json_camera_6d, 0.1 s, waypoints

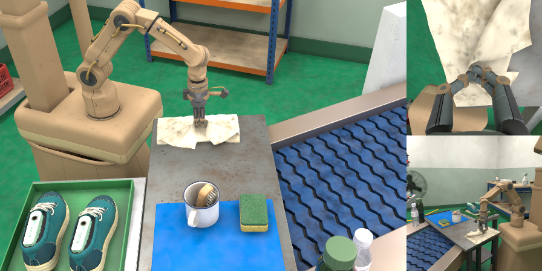R -11 -45 1329, 3 76 65, 3 65 -76, 0, tips 0 -6 120, 10 4 121, -10 2 122. Camera 1586, -3 -76 -65
{"arm": {"position": [-0.011, -0.045, 1.329], "rotation": [0.999, -0.042, -0.001, 0.027, 0.647, -0.762], "gripper": 0.000, "thumb": [0.000, -0.006, 0.120], "index": [0.010, 0.004, 0.121], "middle": [-0.010, 0.002, 0.122]}}

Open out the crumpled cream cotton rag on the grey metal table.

{"arm": {"position": [-0.012, -0.045, 1.329], "rotation": [0.999, -0.043, -0.003, 0.025, 0.643, -0.765], "gripper": 0.003, "thumb": [0.000, -0.012, 0.121], "index": [0.010, 0.013, 0.122], "middle": [-0.010, 0.011, 0.122]}}
